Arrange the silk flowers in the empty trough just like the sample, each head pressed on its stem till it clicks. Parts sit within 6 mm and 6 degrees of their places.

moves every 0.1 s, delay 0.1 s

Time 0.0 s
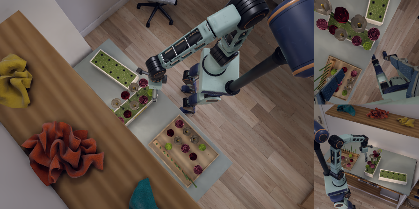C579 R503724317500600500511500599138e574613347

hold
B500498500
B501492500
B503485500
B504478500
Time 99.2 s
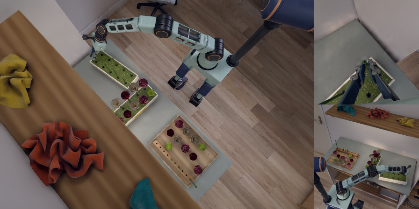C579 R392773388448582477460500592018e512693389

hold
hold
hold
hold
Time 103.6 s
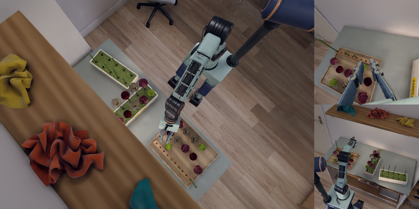C579 R515741244487582444403500523022e566653354

R535510461499494500500
R535509461499494500500
R534509460500494500500
R535510459500494500500
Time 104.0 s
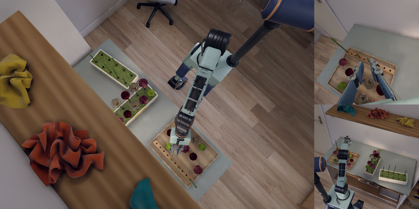C579 R528744229491582444401500515022e565657343

R533510460499494500500
R532510460499494500500
R531513459499494500500
R528516460499495500500
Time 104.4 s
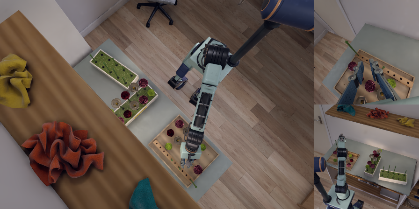C579 R543749211496582443400500506022e566665329

R523518462499495500500
R518520466499495500500
R510518475499496499500
R504514485
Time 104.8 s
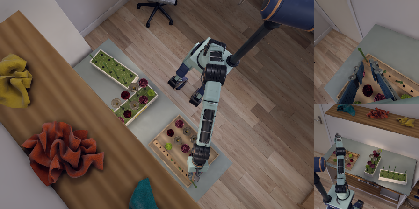C579 R555757192502582443400500497022e567677315

R501507493499499500500
hold
hold
hold
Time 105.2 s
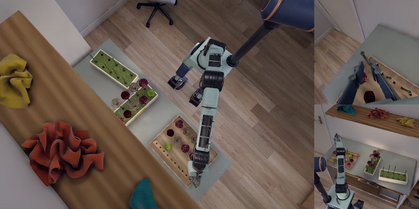C579 R557761187503582443400500494022e567681311

R500506496
R501512492
R501517488
R501517488
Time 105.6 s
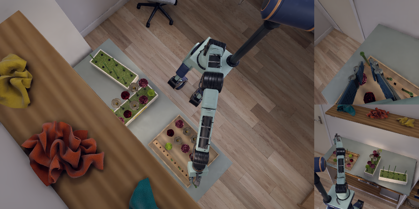C579 R557764186503582443400500494022e566683310

R500514491
R500510493
R500505496
hold
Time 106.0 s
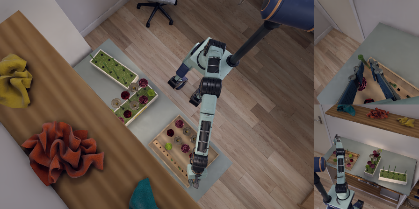C579 R557770181503582443400500494022e567689305

hold
R500499500500500500478
hold
hold
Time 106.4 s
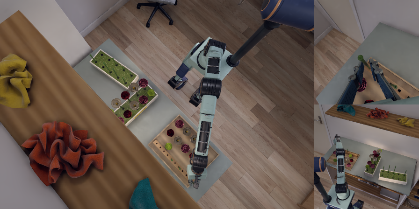C579 R557770181503582443400500494021e567690305

hold
hold
hold
hold
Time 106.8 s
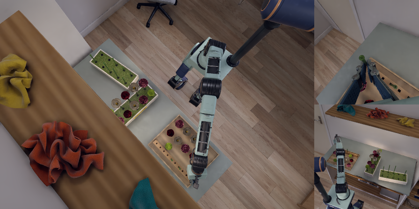C579 R557770181503582443400500494007e567690305

hold
R500490500
R500479500
R500471501
R500471502
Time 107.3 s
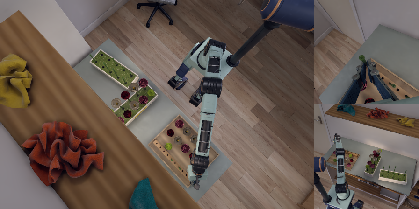C579 R557764181503582443400500494007e567688306

R497476510
R492480521500501500500
R485480533500503500500
R479477540501506500500
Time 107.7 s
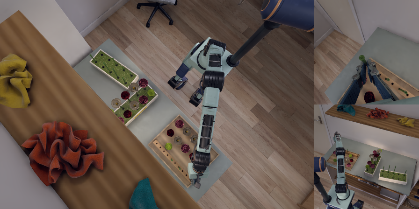C579 R555754187502582442400500496007e567681311

R476474543501507500500
R475475541501507500500
R472475541501507500500
R471474540501506500500
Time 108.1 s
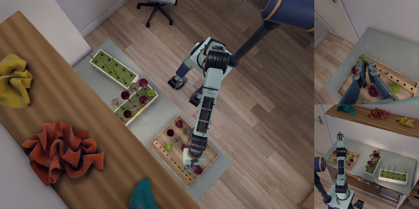C579 R544743206496582442400500506007e567666327

R470474539501506500500
R469474538501507500500
R468475536501507500500
R467474536501506500500
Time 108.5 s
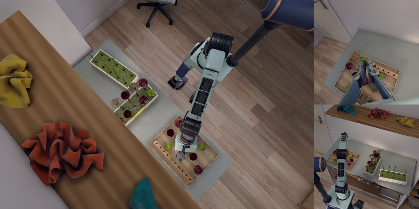C579 R531732223490582443401500516007e568657341

R466474536500506500500
R467475536500506500500
R467476535501507500500
R466476534501507500500
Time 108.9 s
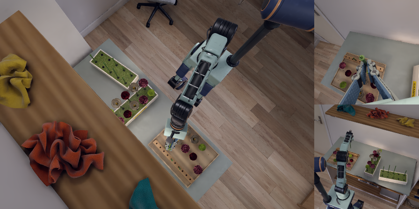C579 R517720239485582444403500525007e570652353

R464476534500507500500
R463477535500507500500
R464478534501507500500
R463478534501507500500
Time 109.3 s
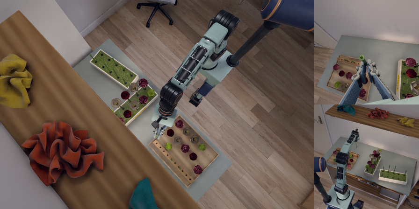C579 R501710255480582446406500535007e571650359

R463480535500507500500
R461481536500507500500
R462483536500507500500
R462486536500508500500
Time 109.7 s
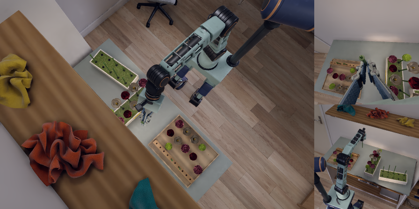C579 R487702268475582448410500544007e570650363

R462487537500508500500
R462488537500508501500
R461491538501508501500
R461493540501508500500
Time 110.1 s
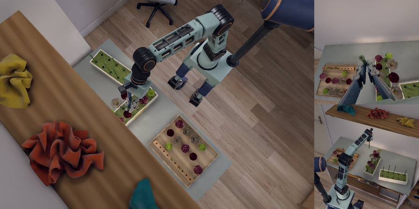C579 R471696284469582451416500554007e566650365

R461497540500508500500
R463499540500508500500
R464502541500508501500
R465506541500508501500
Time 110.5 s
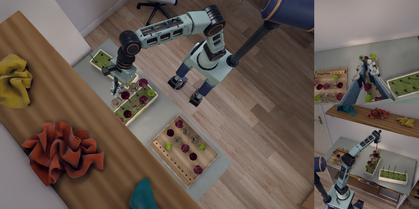C579 R452694304464582456424500565007e559652366

R465509542500508500500
R466512543500508500500
R468515542500507501500
R470518542500507501500
